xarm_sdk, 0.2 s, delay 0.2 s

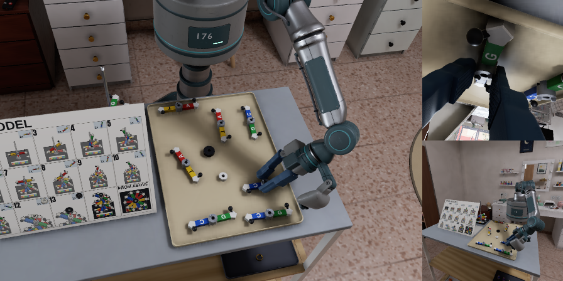R 747 33 25, 0 -65 -76, 100 1 -1, 22. Base. Camera 1232 -298 962, -57 19 -80, 21 97 8
arm.set_servo_cartesian([746.8, 32.6, 24.8, -179.5, 40.3, 90.8])
arm.set_gripper_position(212)
base.move(0.0, 0.0, 0.0)

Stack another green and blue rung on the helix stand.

arm.set_servo_cartesian([734.2, 17.3, 90.3, -179.6, 40.2, 90.9])
arm.set_gripper_position(0)
